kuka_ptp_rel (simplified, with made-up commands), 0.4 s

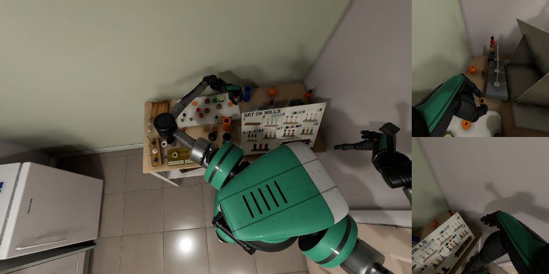R joints 23 133 38 129 130 -65 99, 328 -108 439, 16 52 -84, 87 -47 -13, 96, tips 15 -12 123, 21 106 124, 4 106 125, -13 107 122, -28 104 102. L joints 105 97 -106 102 129 -56 -22, 420 376 129, -15 -46 -87, -93 37 -3, 6, tips 15 -31 124, 16 -59 125, 6 -44 69, -10 -41 61, -22 -40 55. Torso joints 274. Base. Camera -104 110 1070, 24 28 -93, 59 -80 -9

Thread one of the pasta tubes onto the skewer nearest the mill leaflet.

R: PTP_REL {A1 0.07, A2 -0.05, A3 0.00, A4 0.04, A5 0.01, A6 -0.04, A7 0.01}
L: PTP_REL {A1 0.40, A2 -14.87, A3 3.61, A4 -5.60, A5 -1.79, A6 -0.12, A7 7.45}
L: GRIP(0.0)
